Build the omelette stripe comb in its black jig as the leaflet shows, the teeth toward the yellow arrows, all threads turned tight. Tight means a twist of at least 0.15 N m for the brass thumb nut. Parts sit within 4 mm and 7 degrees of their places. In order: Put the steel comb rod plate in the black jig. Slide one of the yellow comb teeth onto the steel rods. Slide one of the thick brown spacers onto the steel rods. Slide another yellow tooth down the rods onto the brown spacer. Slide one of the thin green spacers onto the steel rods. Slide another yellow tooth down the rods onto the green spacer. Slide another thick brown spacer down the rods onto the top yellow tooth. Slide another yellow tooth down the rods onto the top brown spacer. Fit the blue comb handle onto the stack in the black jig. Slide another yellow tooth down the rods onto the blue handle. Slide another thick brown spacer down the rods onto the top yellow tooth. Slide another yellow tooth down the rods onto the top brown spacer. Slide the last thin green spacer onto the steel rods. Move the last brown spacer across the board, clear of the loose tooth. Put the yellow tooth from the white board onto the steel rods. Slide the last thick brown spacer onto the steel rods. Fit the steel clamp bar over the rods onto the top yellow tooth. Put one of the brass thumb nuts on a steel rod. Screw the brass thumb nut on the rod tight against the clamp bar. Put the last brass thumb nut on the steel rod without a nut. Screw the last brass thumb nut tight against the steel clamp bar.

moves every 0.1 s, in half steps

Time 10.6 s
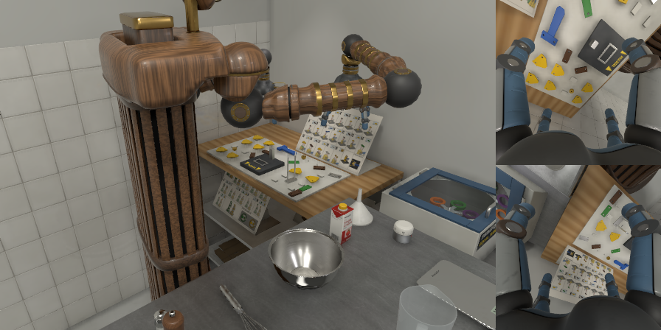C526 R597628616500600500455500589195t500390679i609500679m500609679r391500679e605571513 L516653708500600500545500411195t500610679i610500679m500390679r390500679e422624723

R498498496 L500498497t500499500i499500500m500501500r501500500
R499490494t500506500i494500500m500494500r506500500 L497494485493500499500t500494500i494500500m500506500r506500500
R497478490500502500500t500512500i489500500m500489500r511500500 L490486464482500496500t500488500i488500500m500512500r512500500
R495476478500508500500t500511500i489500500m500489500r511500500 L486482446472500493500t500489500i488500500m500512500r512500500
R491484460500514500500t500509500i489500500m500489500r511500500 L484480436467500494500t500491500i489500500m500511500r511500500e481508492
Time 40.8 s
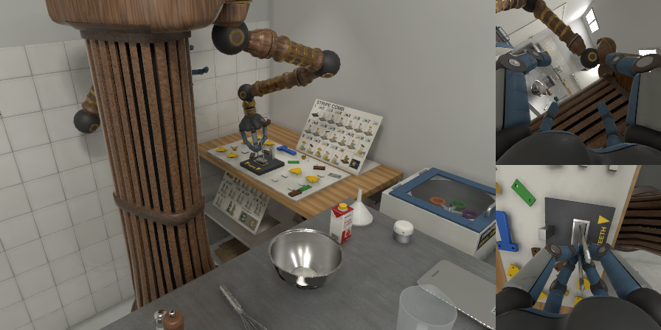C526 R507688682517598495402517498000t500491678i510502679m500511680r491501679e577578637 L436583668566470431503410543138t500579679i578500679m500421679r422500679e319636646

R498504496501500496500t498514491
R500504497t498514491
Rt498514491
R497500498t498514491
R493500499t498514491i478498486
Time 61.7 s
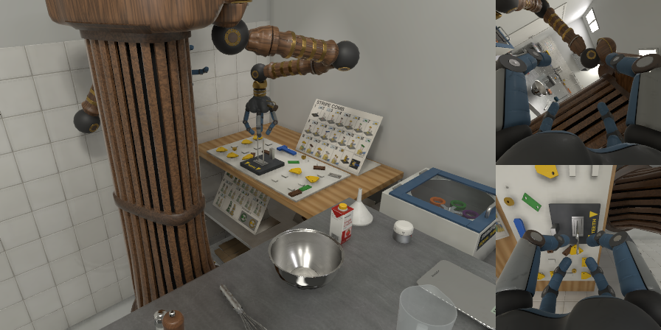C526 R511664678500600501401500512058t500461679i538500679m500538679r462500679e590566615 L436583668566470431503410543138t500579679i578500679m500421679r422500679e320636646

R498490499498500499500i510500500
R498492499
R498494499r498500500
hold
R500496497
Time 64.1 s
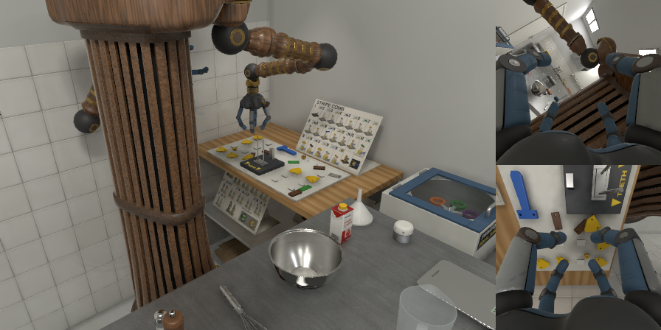C526 R503672715500600499401500512069t500456679i545500679m500545679r455500679e576572643 L436583668566470431503410543138t500579679i578500679m500421679r422500679e319636646

R481544589e447528560
R479544588503502500500e445526561
R481544589e440526560
R481544589e436526556
R481544589e431526555
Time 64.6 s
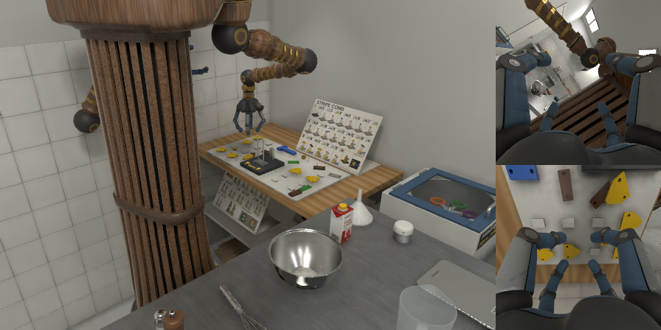C526 R498685740500600498401500512069t500456679i545500679m500545679r455500679e559579661 L436583668565469431503410543138t500579679i578500679m500421679r422500679e319636646

R482546588e425528553
R486550573e429528546
R488552557e436528533
R494546531e455526518
R500534510e475518506
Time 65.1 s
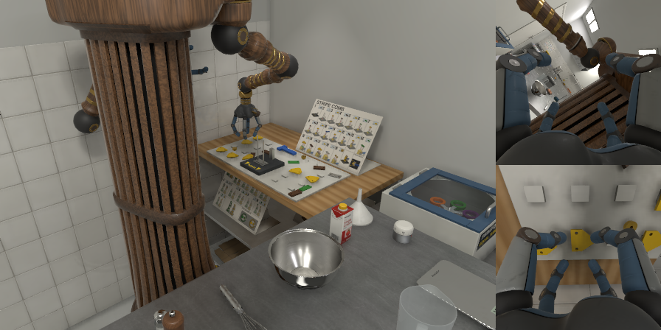C526 R494698756500600499401500512069t500456679i545500679m500545679r455500679e541587672 L435583668565469431503410543138t500579679i578500679m500421679r422500679e319636646

R503520500
R501508498
R501502498
hold
hold
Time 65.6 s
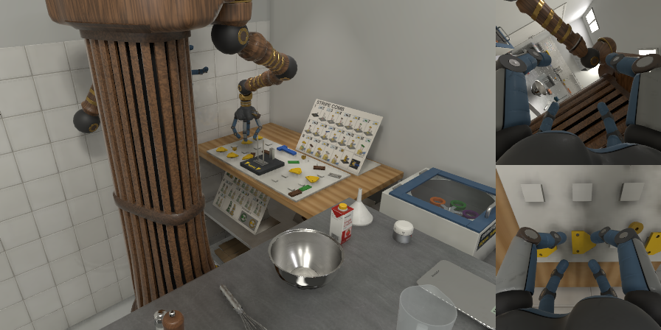C526 R494700756500600500401500512069t500456679i545500679m500545679r455500679e539588672 L435583668566469431503410543138t500579679i578500679m500421679r422500679e319636645

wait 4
R502496497
hold
R501498496
hold
hold
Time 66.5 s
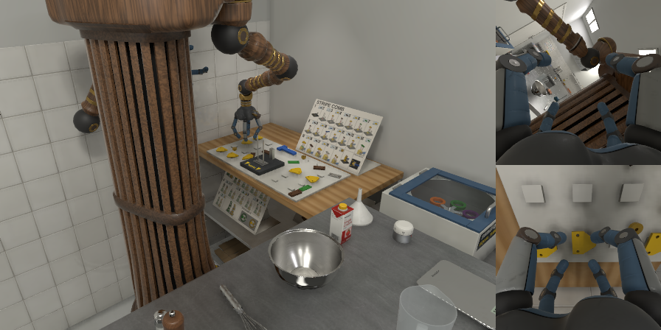C526 R495700756500600500401500512069t500456679i545500679m500545679r455500679e540588672 L435583668566469431503410543138t500579679i578500679m500421679r422500679e319636645

R502510494
R502522491502498501500
R501528493
R501526496
R500518497
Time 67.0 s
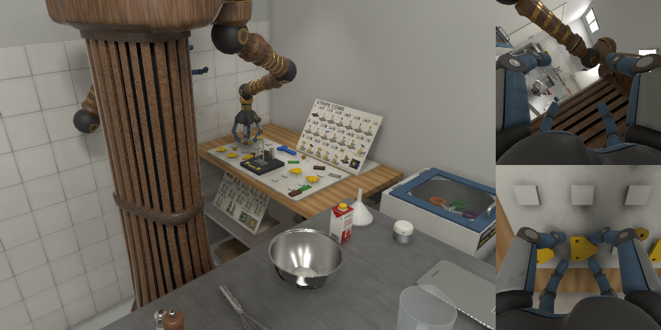C526 R495706755500600500401500511069t500456679i545500679m500545679r455500679e538591671 L436583668566470431503410543138t500579679i578500679m500421679r422500679e319636646

R500512497
R501508496
R501508496
hold
hold
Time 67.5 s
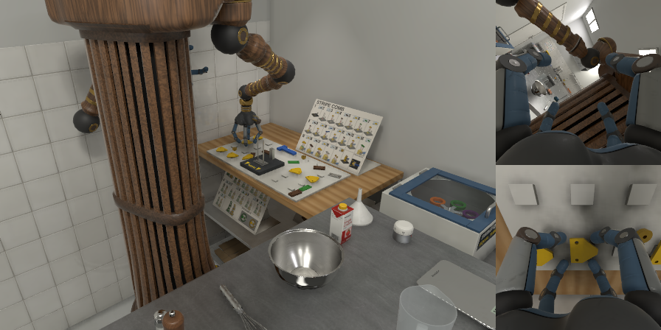C526 R495707755500600500401500511069t500456679i545500679m500545679r455500679e537592671 L435583668565469431503410543138t500579679i578500679m500421679r422500679e319636646

Rt500499500
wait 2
R504506495t500504500i496500500m500496500r504500500
hold
R504506495500500500500t500504500
Rt500505500i495499500m500495500r504500500
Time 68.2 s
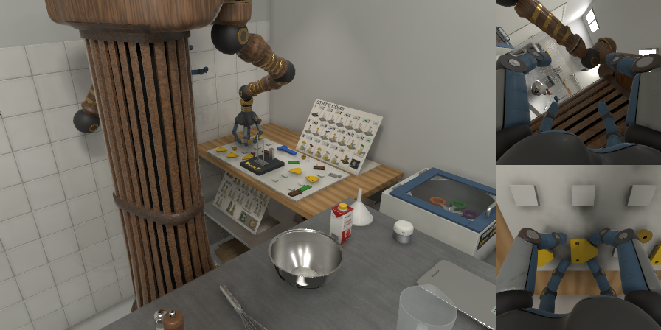C526 R495707755500600500401500511065t500457679i544501679m500543679r459500678e537592671 L435583668566469431503410543138t500579679i578500679m500421679r422500679e319636646

Rt500505500i495499500m500495500r504500500
Rt500505500i496500500r504500500
Rt500506499i495500500m500494499r504500500
Rt500506499i495500500m500494499r504500500
R501506496t500507499i495500500m500494499r504500500
